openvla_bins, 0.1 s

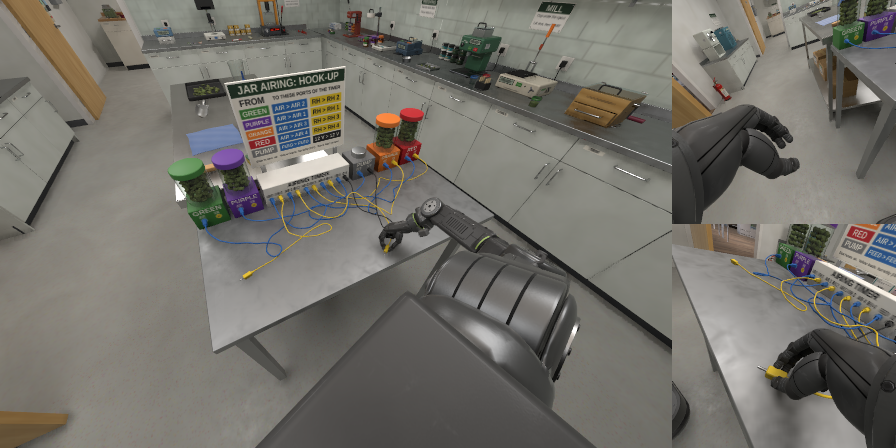R 181 81 790, -19 86 47, -86 -38 34, 8, tips 13 29 104, 20 50 105, 7 50 104, -8 33 51, -18 33 45. L -488 449 296, 25 42 87, 73 51 -45, 21, tips 12 -22 105, 20 -56 106, 5 -56 105, -8 -34 56, -18 -33 50. Base. Head -42 48. Camera 661, 0 -67 -74

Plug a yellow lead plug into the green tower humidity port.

140 114 122 124 133 126 0 128 125 130 128 130 129 128 129 129 128 128 127 128 128 128 128 128 128 128 128 128 67 128 128 128 128 128 128 128 128 128 128 128 128 128 128 128 128 128 128 128 128
